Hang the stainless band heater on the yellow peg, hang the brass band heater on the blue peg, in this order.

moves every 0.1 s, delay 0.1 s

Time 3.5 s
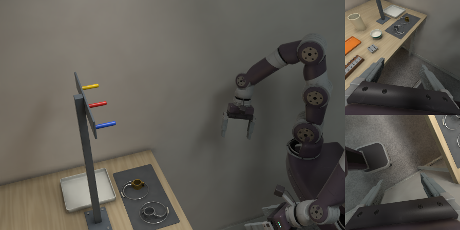C535 R559746563488596473401486495094e614647557 L562743454436565542564514576094e632650452

hold
B504501495
B516505483
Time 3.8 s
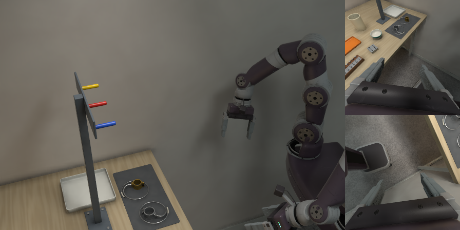C535 R559746563488596473401486495094e614647557 L562743454436565542564514576094e632650452

R499500499 L499500499 B531509467
B544512453
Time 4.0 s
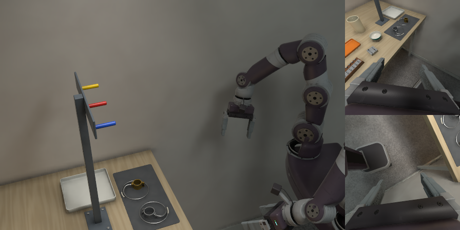C535 R557746564486595473401486500094e611647556 L555743456438564544567515573094e623650450

R495501498 B553514444
B555514442
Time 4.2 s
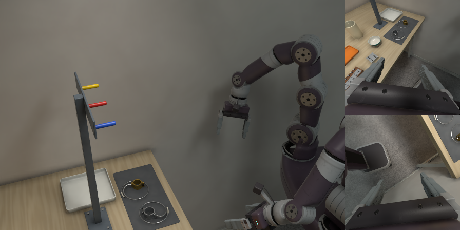C535 R552746565485596474401486506094e608647555 L544743457441565548571514569094e616650448

B552513445
R502499501 B542511455
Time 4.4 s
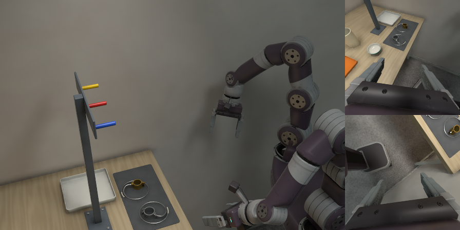C535 R544746569483596476402487516094e598647552 L525744462446565554578514561094e593650446

B528508469
B513504486
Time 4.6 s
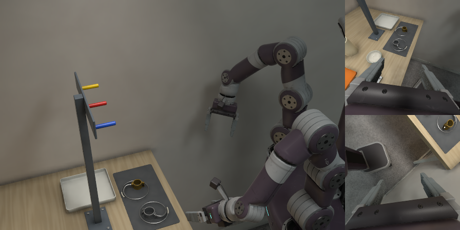C535 R542746570482596477403487520094e596647552 L517744465449565556581514557094e588650445

hold
L504498501
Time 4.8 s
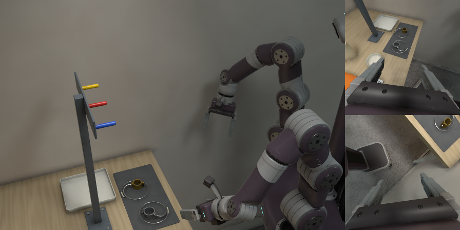C535 R541746571482596477403487521094e594647551 L515744466450565557582514556094e583649445

hold
hold
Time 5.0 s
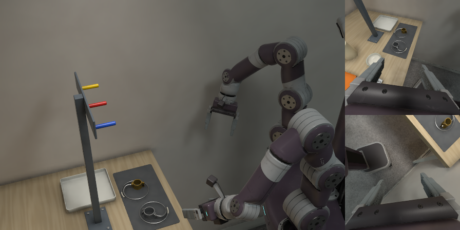C535 R542746571481596477403486521094e594647551 L517743466449565557581514556094e583649445

hold
hold
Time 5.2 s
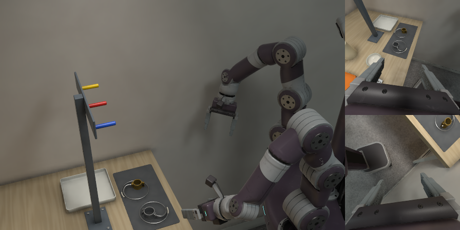C535 R542746571482596477403487521094e594647551 L516744466449565557581514556094e583650445

hold
L491500508499501498473
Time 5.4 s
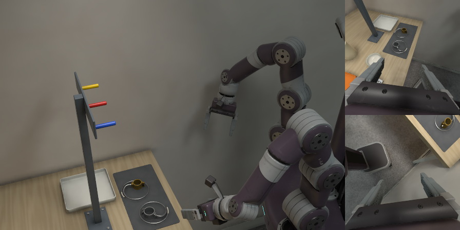C535 R542746571482596477403487521094e594647551 L516744466449565557581514556094e583650445

L479501518498501496500
L469503525497500495500
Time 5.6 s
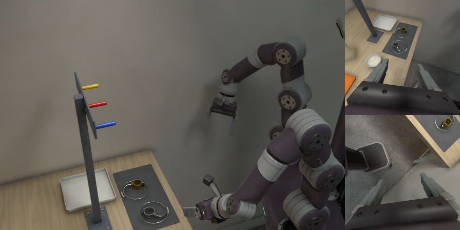C535 R542746571482596477403486521094e594647551 L514744468451566557582513556067e582650445

L465504528497498495500
L463506529497496495500
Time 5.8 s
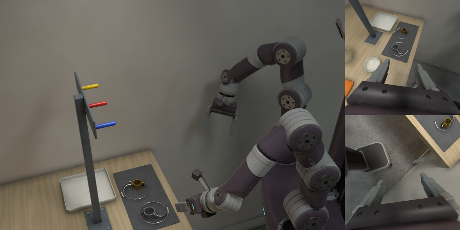C535 R542746571482596477403486521094e594647551 L507745473454569555582511556067e577650446

L463508529497494496500
L463511528498491496500
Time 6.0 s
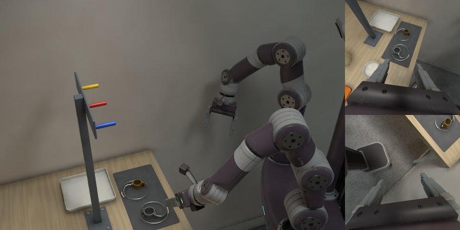C535 R542746571482596477403486521094e594647551 L499746480455572552581508558067e571652449

L464514527499490495500
L466519525499488495500
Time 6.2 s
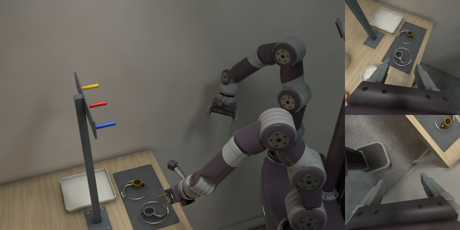C535 R542746571482596477403486521094e594647551 L489750487455575547576505564067e561655454

L469524523498487495500
L476528518498487494500
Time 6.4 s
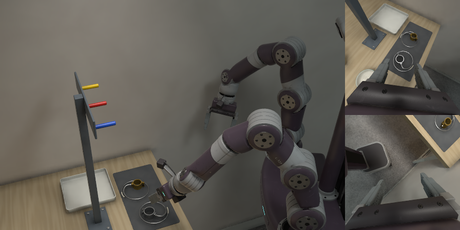C535 R542746571482596477403486521094e594647551 L484754491454577544572504569067e558657456

L483528512498488495500
L490521506498491496500
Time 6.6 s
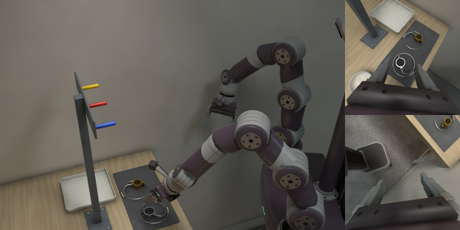C535 R541746571482596477403487521094e594647551 L478762495454581537564501577067e549663462

L495513502499494498500
L498505500500496499500
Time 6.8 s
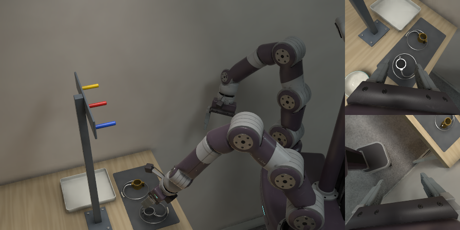C535 R541746571482596477403487521094e594647551 L477765495455582535561500579067e548664463

L500501500
hold
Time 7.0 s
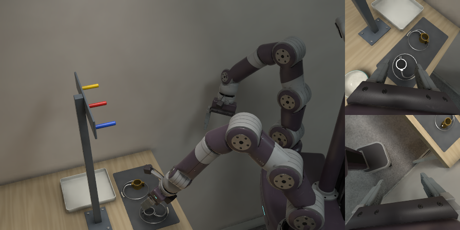C535 R542746571482596477403487521094e594647551 L477765495454582534559500580067e547665463

hold
hold
hold
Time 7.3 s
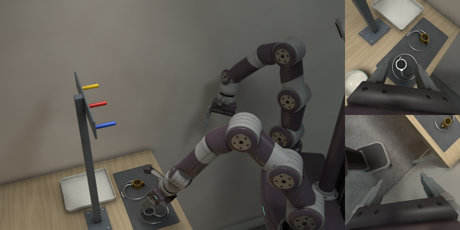C535 R542746571482596477403487521094e594647551 L477766495454582534559500581067e547665464

L502498499
hold
hold
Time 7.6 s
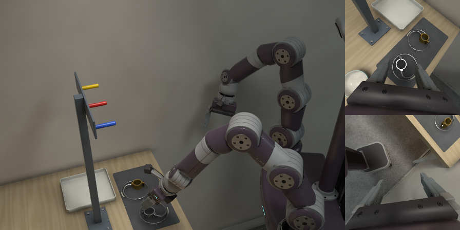C535 R542746571482596477403487521094e594647551 L477765495454582534559500581067e547665464

hold
L497507502
L494516505
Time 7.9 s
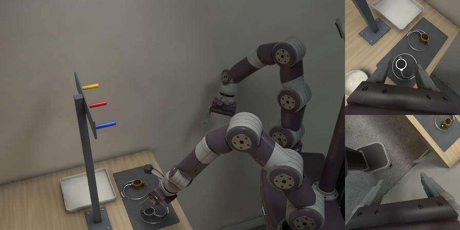C535 R542746571482596477403487521094e594647551 L477765495454582534559500581067e546666464

L492524507
L493527507
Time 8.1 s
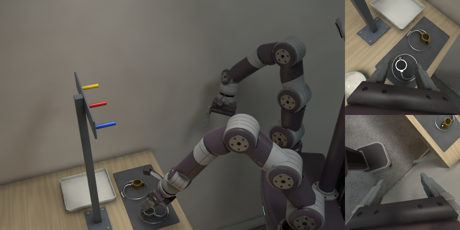C535 R542746571482596477403487521094e594647551 L476769496454582534559500581067e545668465

L496525504
L498520502500500501500
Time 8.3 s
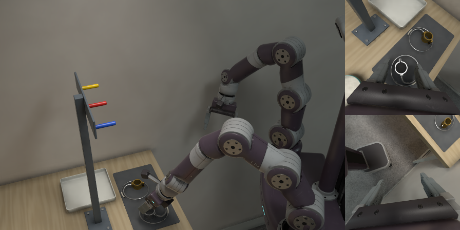C535 R541746571482596477403487521094e594647551 L474775498454582534559500580067e541673466

L500514500
L501509499
